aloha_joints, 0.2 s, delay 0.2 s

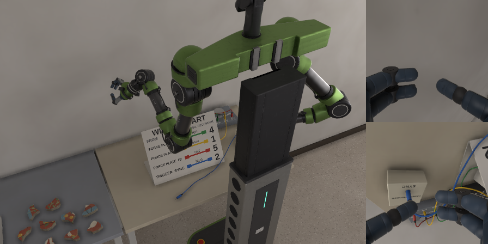R joints -58 -54 129 -37 -92 -8, 220 -227 143, 56 14 -82, 7 97 21, 22, tips 0 -20 129, 12 18 130, -12 19 131. L joints 5 12 120 -42 -101 -27, 622 387 433, 83 43 -35, -55 55 -63, 22, tips 0 20 129, 12 -19 131, -12 -19 130. Torso joints 755. Base. Camera -890 757 1487, 68 -35 -65, -48 -88 -3
[0.083, 0.203, 2.090, -0.729, -1.762, -0.467, 0.18, 0.000, 0.020, 0.129, 0.012, -0.019, 0.131, -0.012, -0.019, 0.130, -1.018, -0.946, 2.251, -0.642, -1.605, -0.135, 0.17, 0.000, -0.020, 0.129, 0.012, 0.018, 0.130, -0.012, 0.019, 0.131, 0.755, 0.000, 0.000, 0.000]

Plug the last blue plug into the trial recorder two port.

[0.083, 0.204, 2.089, -0.728, -1.762, -0.468, 0.18, 0.000, 0.021, 0.130, 0.012, -0.019, 0.131, -0.012, -0.020, 0.130, -1.075, -0.808, 2.312, -0.191, -1.661, -0.149, 0.17, 0.000, -0.020, 0.129, 0.012, 0.018, 0.130, -0.012, 0.019, 0.130, 0.755, 0.000, 0.000, 0.000]
